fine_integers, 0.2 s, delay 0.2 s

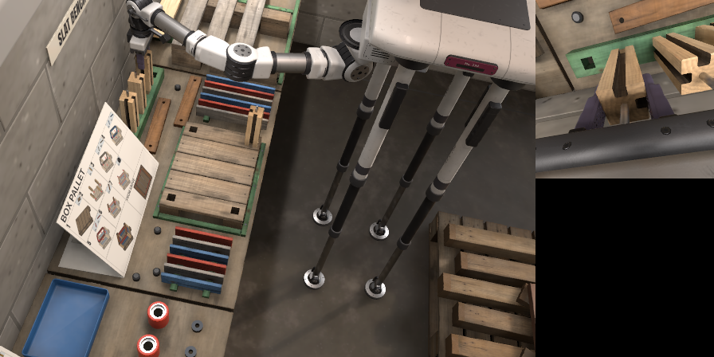R 905 13 192, 0 0 -100, 0 100 0, 44. Base. Camera 419 1386 1583, 0 -59 -81, -98 -17 12
90524,1255,19235,2,31390,69,4382,0,0,0

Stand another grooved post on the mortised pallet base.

86216,2073,23470,8,31392,75,3367,-10,25,1
